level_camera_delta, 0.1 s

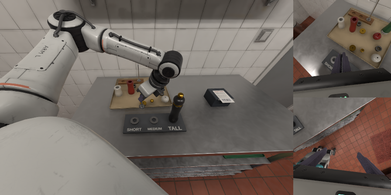R 475 179 -24, 0 100 0, 81 0 -59, 128. L -25 350 366, -37 86 35, 68 0 73, 5. Base. Head 36 43. Camera 504, 0 68 73, 100 0 0

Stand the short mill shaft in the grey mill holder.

R500500500500500500500 L507512477499493500495 B500500500
